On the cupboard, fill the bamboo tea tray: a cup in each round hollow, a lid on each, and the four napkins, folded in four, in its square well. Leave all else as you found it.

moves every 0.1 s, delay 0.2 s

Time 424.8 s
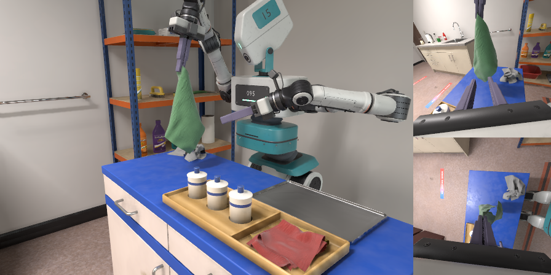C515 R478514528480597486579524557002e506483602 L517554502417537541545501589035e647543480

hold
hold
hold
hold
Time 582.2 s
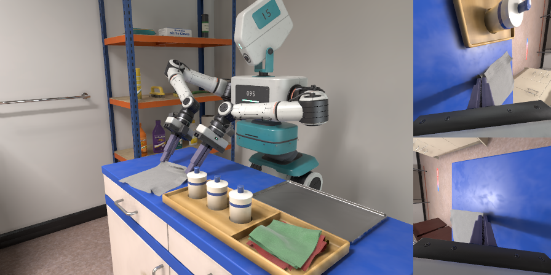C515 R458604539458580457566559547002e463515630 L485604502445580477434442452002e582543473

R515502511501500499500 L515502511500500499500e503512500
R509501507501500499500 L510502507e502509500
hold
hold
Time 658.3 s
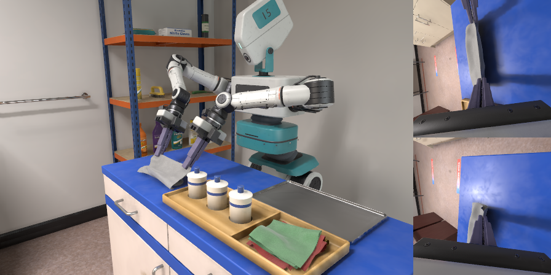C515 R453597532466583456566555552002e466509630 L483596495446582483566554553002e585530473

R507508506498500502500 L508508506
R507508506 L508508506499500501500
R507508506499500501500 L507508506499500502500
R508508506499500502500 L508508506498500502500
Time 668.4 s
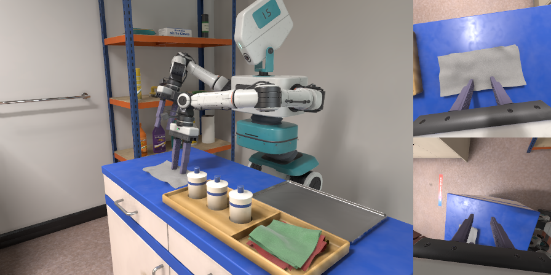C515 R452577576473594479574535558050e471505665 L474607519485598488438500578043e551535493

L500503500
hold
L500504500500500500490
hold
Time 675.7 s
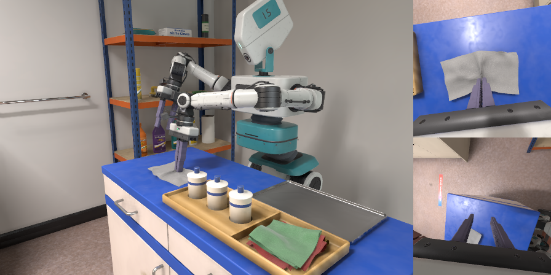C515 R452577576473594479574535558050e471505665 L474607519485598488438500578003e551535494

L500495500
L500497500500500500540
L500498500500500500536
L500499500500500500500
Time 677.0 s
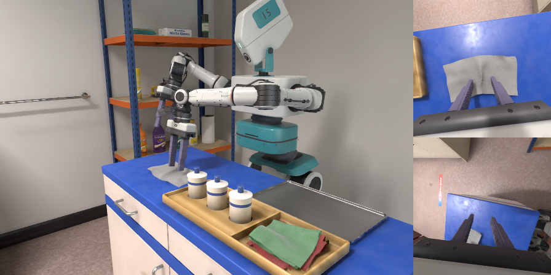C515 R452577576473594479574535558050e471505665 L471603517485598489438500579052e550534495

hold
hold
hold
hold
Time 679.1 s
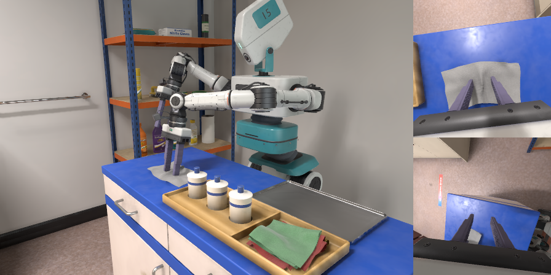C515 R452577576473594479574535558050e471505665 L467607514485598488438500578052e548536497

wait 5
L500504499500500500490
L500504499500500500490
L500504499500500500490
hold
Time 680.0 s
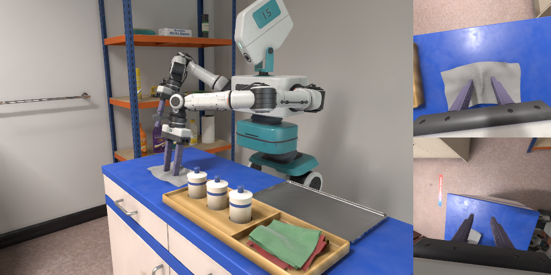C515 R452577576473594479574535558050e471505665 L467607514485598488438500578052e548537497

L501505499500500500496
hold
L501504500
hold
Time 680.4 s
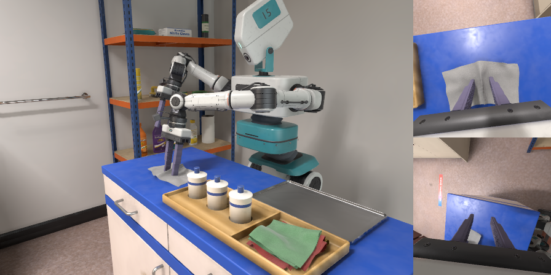C515 R452577576473594479574535558050e471505665 L467607514484598488438500578042e548537496

L500505500
hold
L501504500500500499490
L501504499500500499490
L500505499500500500497
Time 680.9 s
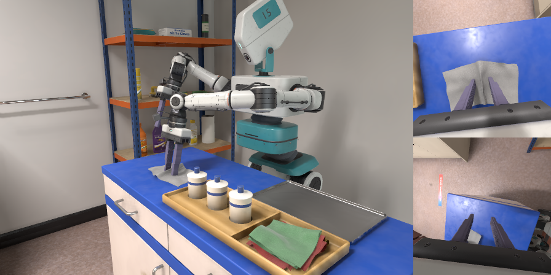C515 R452577576473594479574535558050e471505665 L467607514484598488438500578038e548537496

hold
L501504499
hold
L501505499500500499490
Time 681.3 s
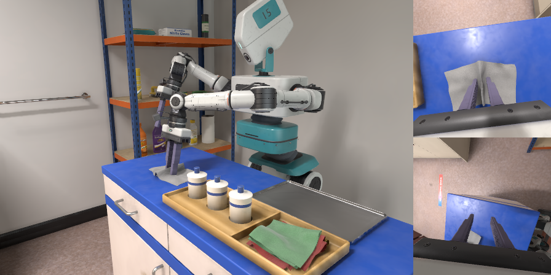C515 R452577576473594479573535558050e471505665 L467607514484598488438500578025e548537497

L501505499500500499490
L501505500500500500497
hold
hold
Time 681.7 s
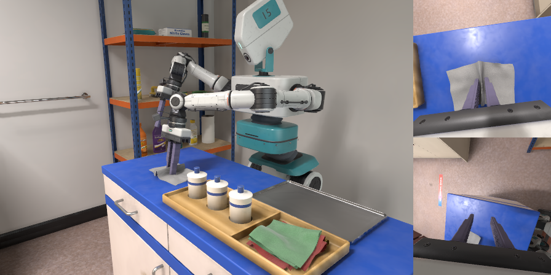C515 R452577576473594479574535558050e471505665 L467607514485598488438500578013e548537497

hold
L501504500500500499494
L501504500500500499494
hold
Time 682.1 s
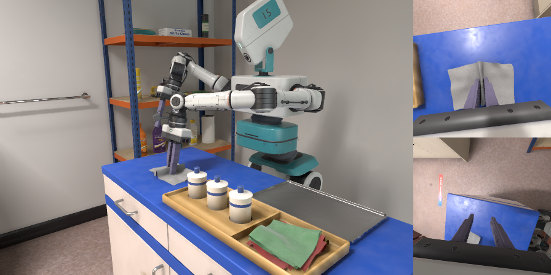C515 R452577576473594479574535558050e471505665 L467607514484598488438500578013e548537496

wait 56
L500501500
hold
L500501500501500499495
L501500500
hold
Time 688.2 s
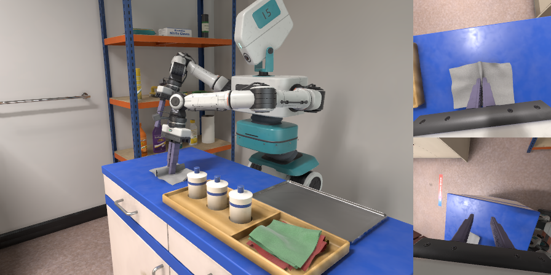C515 R452577576473594479574535558050e471505665 L467607514485598488438500578005e548536497

L500499500
hold
hold
hold
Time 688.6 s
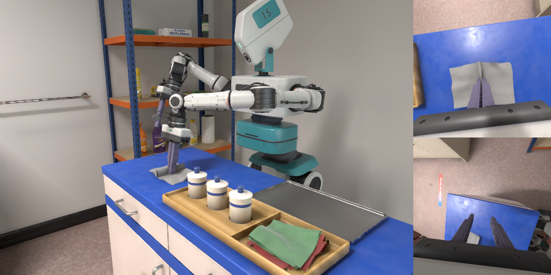C515 R452577576473594479574535558050e471505665 L467607514486598489438500578003e548537497

hold
L500496500
L500491500
L500487500
L500487500
L500487499
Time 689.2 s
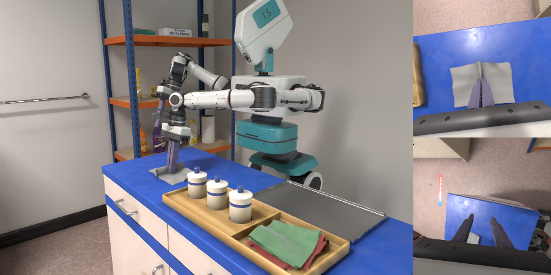C515 R452577576473594479574535558050e471505665 L467605514486598489438500578003e548536497

L500487499
L500486500499501501500
L500485501
L500485500500500500500
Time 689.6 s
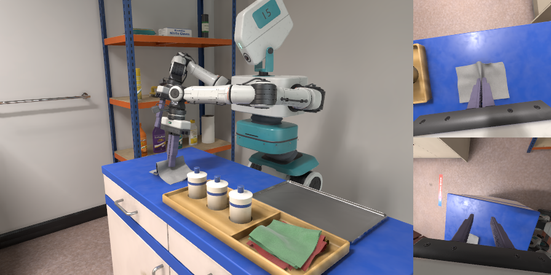C515 R452577576473594479574535558050e471505665 L467599514486598489438500578003e548533497

L500485500
L500484500
L501483500
L501483500
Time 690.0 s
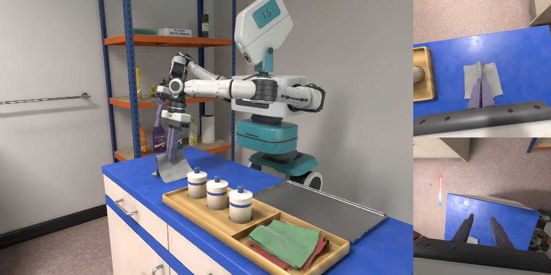C515 R452577576473594479574535558050e471505665 L467593514485598488438500579003e548530497

L501482500
L502481501
L502481501
L503481500
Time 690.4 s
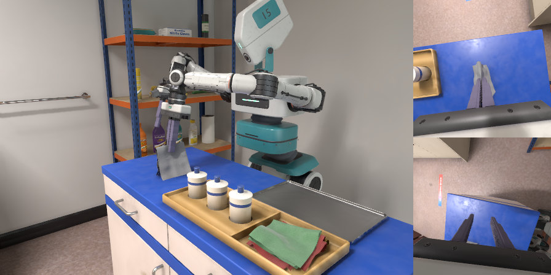C515 R452577576473594479574535558050e471505665 L468585514485598488438500579003e549526498

L503480501
L503479501
L503480501
L502488500
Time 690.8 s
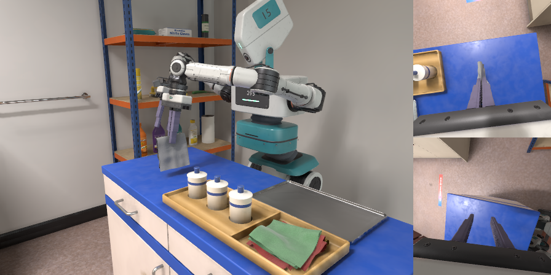C515 R452577576473594479574535558050e471505665 L469576514485598488438500579003e550522499

hold
hold
hold
hold
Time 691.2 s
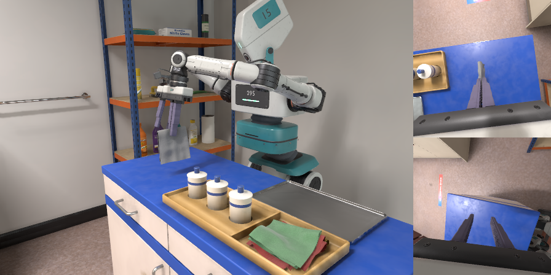C515 R452577576473594479574535558050e471505665 L470571514485598488438500579003e550519500

hold
hold
hold
hold
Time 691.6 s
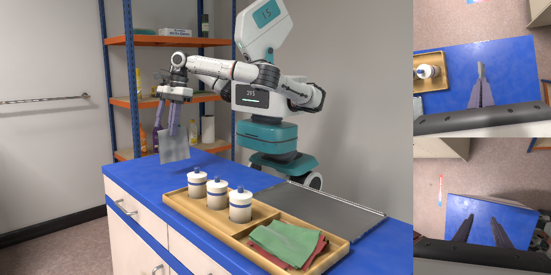C515 R452577576473594479574535558050e471505665 L470571514485598488438500579003e550519500

hold
hold
hold
hold
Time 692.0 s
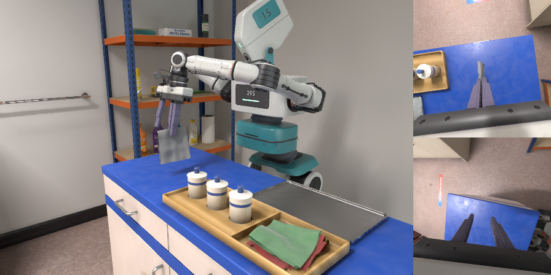C515 R452577576473594479574535558050e471505665 L470571514485598488438500579003e550519500

hold
hold
L514496492500495500500
L527492484499489500500
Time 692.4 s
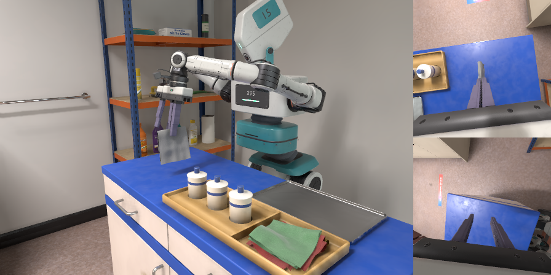C515 R452577576473594479574535558050e471505665 L470571514485598488438500579003e550519500

L533491480500487501500
L532492481500487500500
R500500500 L531492482500487499500
L530492482500487499500
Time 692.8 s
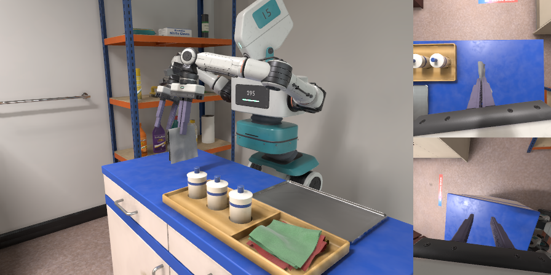C515 R452577576473594479574535558050e471505665 L481568508485598485427499568003e558517492

L529493481500487500500
L528494480500487500500
L527495479499487499500
L526495479499487499500
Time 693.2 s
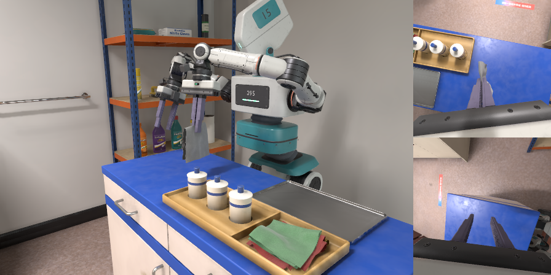C515 R452577576473594479574535558050e471505665 L494565499488598483415499553003e568515485

L525496479500487500500
L523497479500487500500
L523497478500487499500
L522496479500488499500e521492496
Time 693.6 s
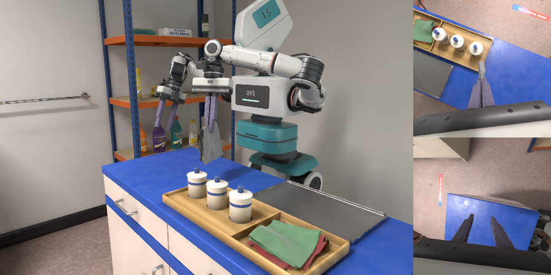C515 R452577576473594479574535558050e471505665 L505563490492598480406499535003e578515480

L522496479500488500500e523488498
L522496479500487500500
L521498479500487500500
L521498479500487500500
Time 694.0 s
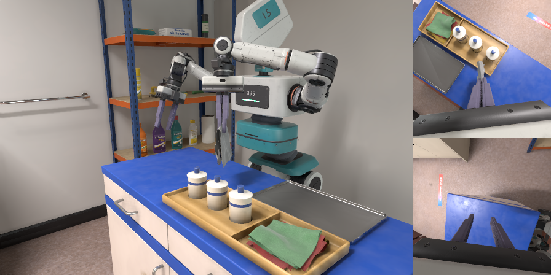C515 R452577576473594479574535558050e471505665 L515561481496598479401499517003e587513478

L521498479500487500500e517497498
L521498479500488499500e517493500
L520498479499488499500e516496500
L520499478499488500500e516501498
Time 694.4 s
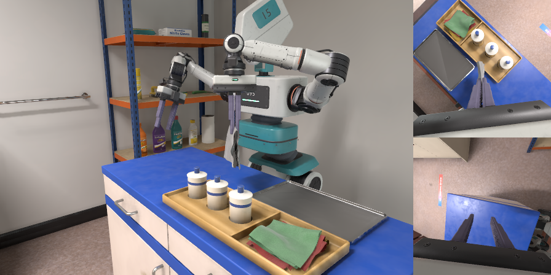C515 R452577576473594479574535558050e471505665 L524560471500598479400499497003e595513476

L520500476499489502500
L520500475499492504500
L519500475498494505500
L518500474498494505500
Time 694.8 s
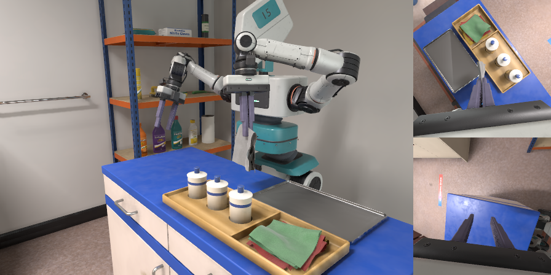C515 R452577576473594479574535558050e471505665 L533560461502598479402498481003e603513475

L517501473498493505500
L517501472498493505500
L516500471498494505500
L515500471498494505500
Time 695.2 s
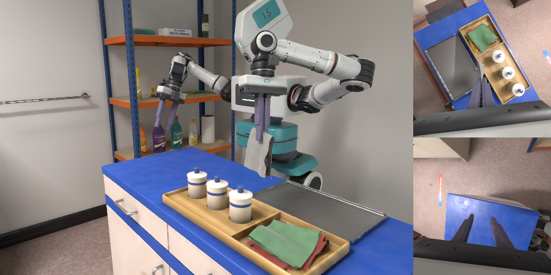C515 R452577576473594479574535558050e471505665 L540560450496597476405489471003e613517474

L513501472498493505500
L512501472498493505500
L511500473498494505500
L510500473498494505500e511503502
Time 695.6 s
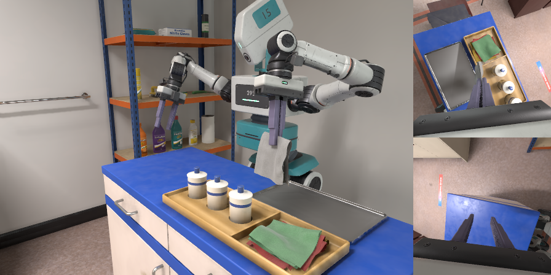C515 R452577576473594479574535558050e471505665 L547561437491596473409481463003e620521473

L508500473497494504500
L505499471497494504500
L503500468497494504500
L500499466497494504500
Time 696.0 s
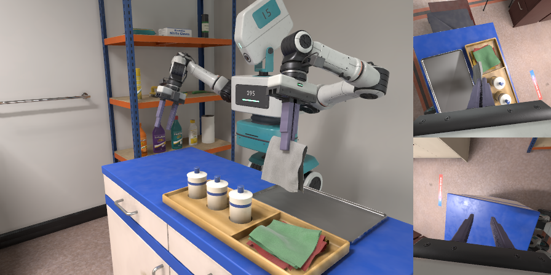C515 R452577576473594479574535558050e471505665 L551560425487594469414474456003e624523474

L497499465497495504500
L495499465497495504500
L493499466497494504500
L491499468497494504500
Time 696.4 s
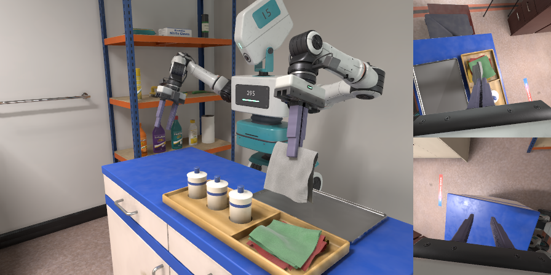C515 R452577576473594479574535558050e471505665 L550560410484592465420468450003e621523473

L488499472496494504500
L486500477496495504500
L484501482496497504500
L482503484496499504500
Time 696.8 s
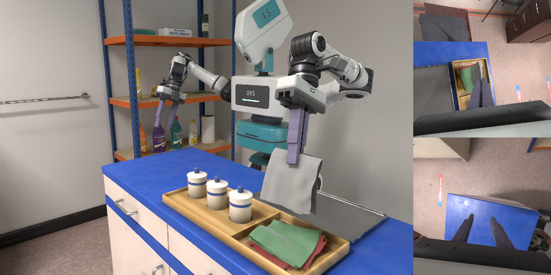C515 R452577576473594479574535558050e471505665 L546560397482590460427461444003e612522472

L482506485497500504500
L482508485497500505500
L482511486496500505500
L483512487496500504500
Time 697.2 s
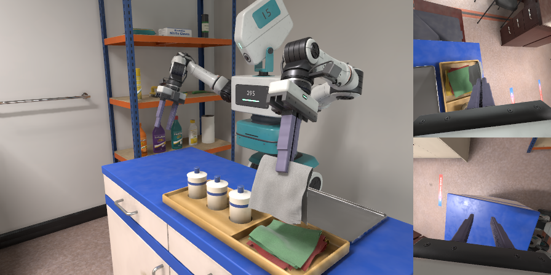C515 R452577576473594479574535558050e471505665 L538562390478587456430454445003e605523472

L484510488496500504500
L485509489497500504500
L488509490498500504500
L489509491498500503500
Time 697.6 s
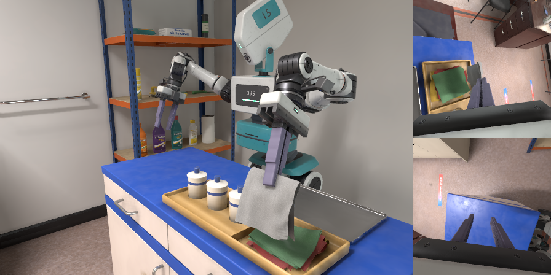C515 R452577576473594479574535558050e471505665 L531567384472583451433447448003e600526471

L490508492498500502500
L490507493498500502500
L491507493498500502500
L493506494
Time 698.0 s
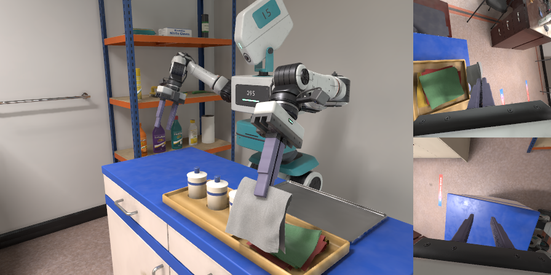C515 R452577576473594479574535558050e471505665 L526571380469580449435443449003e596529471

L496504496499500501500
hold
hold
hold
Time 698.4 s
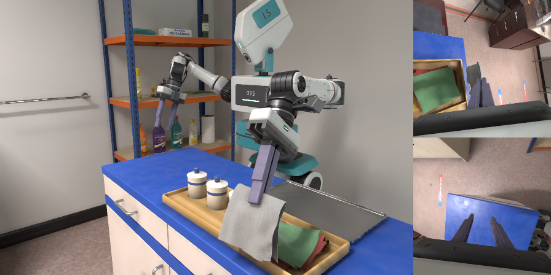C515 R452577576473594479574535558050e471505665 L523573378467579448436441451003e592530471

hold
hold
hold
hold
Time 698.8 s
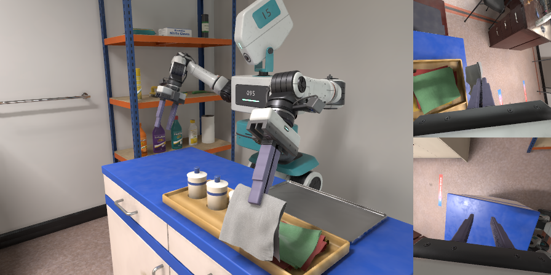C515 R452577576473594479574535558050e471505665 L524573378467579448436441451003e593531471

hold
hold
hold
hold
